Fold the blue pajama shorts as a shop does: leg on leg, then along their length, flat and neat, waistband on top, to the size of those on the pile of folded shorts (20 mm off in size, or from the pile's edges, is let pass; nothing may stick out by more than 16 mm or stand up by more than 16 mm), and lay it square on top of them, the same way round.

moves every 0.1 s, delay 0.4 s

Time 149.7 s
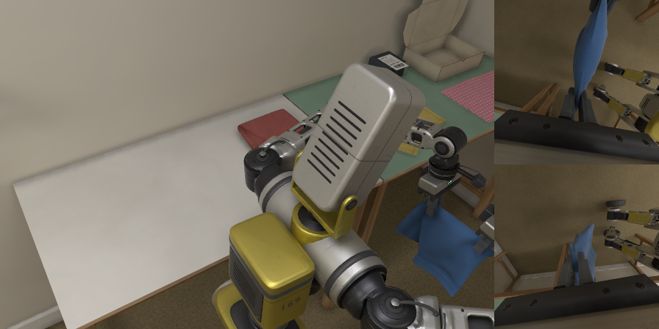C542 R654721424493599511420501440008e653686350 L634721451509599490420501440009e580682507

B560500500
B555500500
B548500501
B538500501
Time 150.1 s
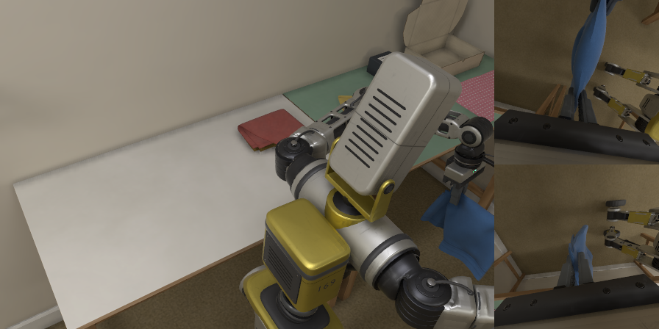C542 R677721436493599511420500440008e673686361 L656721464509599490420501440009e601682518

B526500500
B513500500
B503500502
B499500507
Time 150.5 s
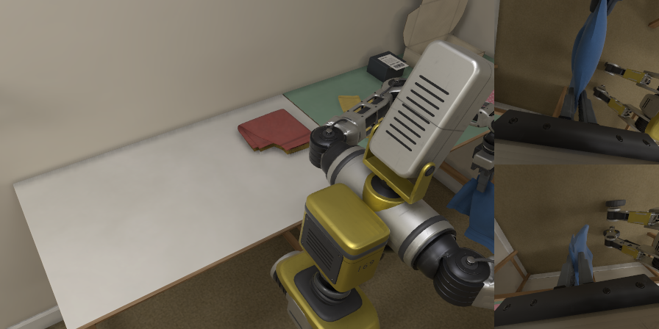C542 R698721448492599510420500440008e695686373 L678721476508599490420501439009e622682530

B500500514
B502500521
B504500528
L499500501 B504500535
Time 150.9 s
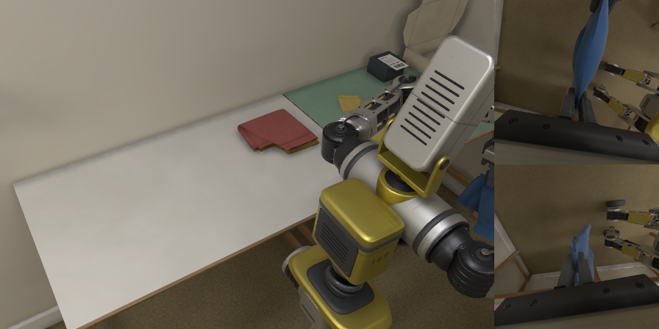C542 R705721452492599510420500439008e701686377 L684721480509599490421501439009e628682534

R500500501 B504500541
B504500547
B505500552
B505500557
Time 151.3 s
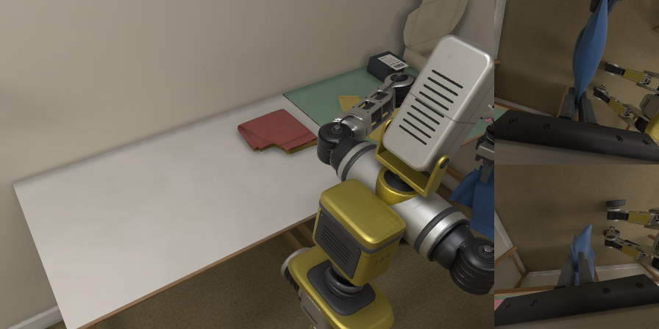C542 R704721458492599510423500436008e705686384 L682721484509599490424501436009e622682536

B506501563
R499499500 L499500501 B506501567
B506500571
B506500574
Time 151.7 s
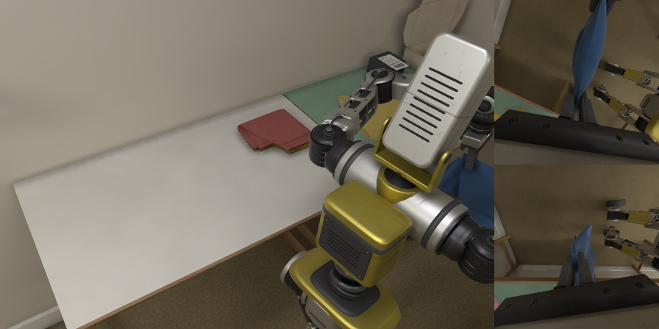C542 R700721474491599509433500426008e711686402 L675721497510599492433501426009e608682541

B507501577
B507501580
R500500501 B507500581
B507500582
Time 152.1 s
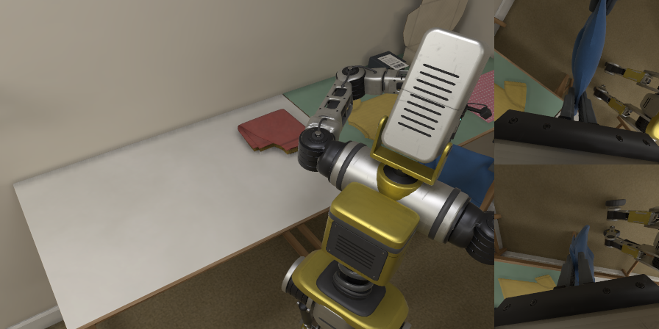C542 R691721496489599507448500415008e717686429 L662721514512599494448501414009e587682544

B508501583
B508501583
B507500582
B506500580
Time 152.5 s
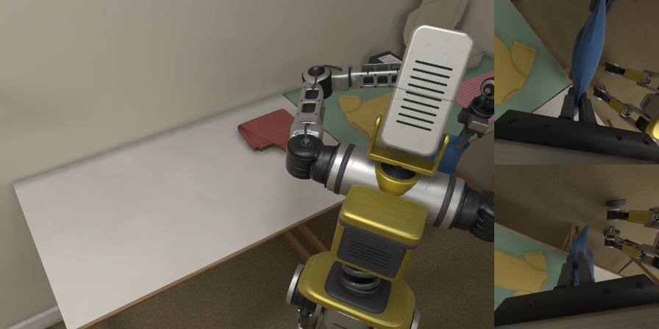C542 R672721524488599504473500404008e715686462 L639721533513599497473501404009e562682542

B507501578
B507501576
B506500573
B506500569
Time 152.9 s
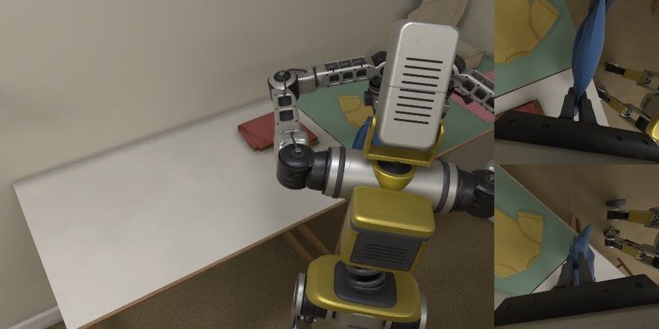C542 R649721544487599500498500400008e706686495 L614721544514599500498501400008e537682534

R501499499 B506500565
B506501561
B505501556
B504500550
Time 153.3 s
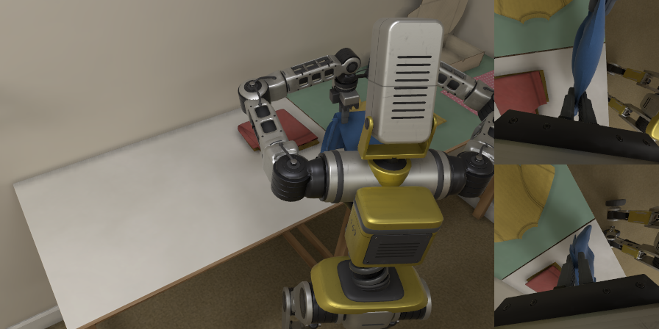C542 R623721556487599497522500402008e689686522 L589721549513599504522501402008e517682520

B503500544
R502500500 B503500538
B503500532
L501500500 B503500525
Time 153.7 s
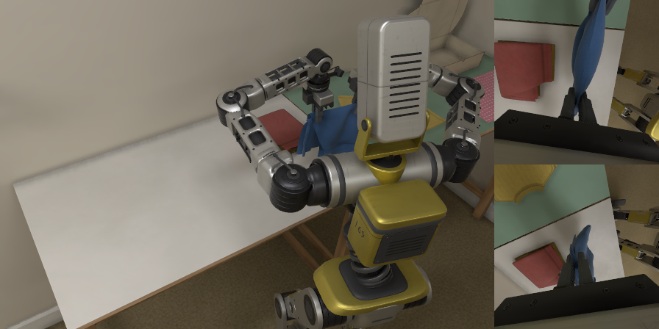C542 R600721562488599495540500408008e672686541 L569721548512599506540501408008e503682506

B502500518
R501500500 B501500511
L500499500
hold
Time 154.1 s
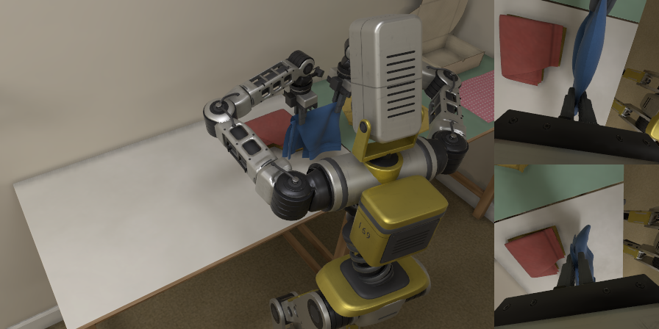C542 R586721563489599494551500414008e660686551 L556721545511599507551501414008e495682496

B502500500
L500500500 B503500500
B504500500
B505500500
